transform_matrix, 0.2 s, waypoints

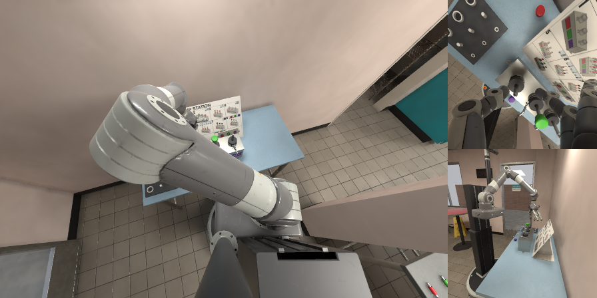R 430 334 261, 1 -3 -100, 88 -47 2, 51, tips 0 -38 176, 30 120 161, 0 36 178, -30 125 157. Base. Head 0 63. Camera 3 157 944, 45 0 -89, -1 -100 0
matrix: 0.466 0.885 0.011 0.430 0.884 -0.466 -0.029 0.334 -0.020 0.023 -1.000 0.261; gripper: 0.051; thumb: 0.000 -0.038 0.176; index: 0.030 0.120 0.161; middle: 0.000 0.036 0.178; ring: -0.030 0.125 0.157
base: 0.000 0.000 0.000
head: -0.008 1.102

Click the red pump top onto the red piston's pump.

matrix: 0.187 0.982 0.019 0.426 0.982 -0.187 -0.024 0.366 -0.021 0.023 -1.000 0.250; gripper: 0.052; index: 0.030 0.124 0.157; middle: 0.000 0.037 0.178; ring: -0.030 0.124 0.157
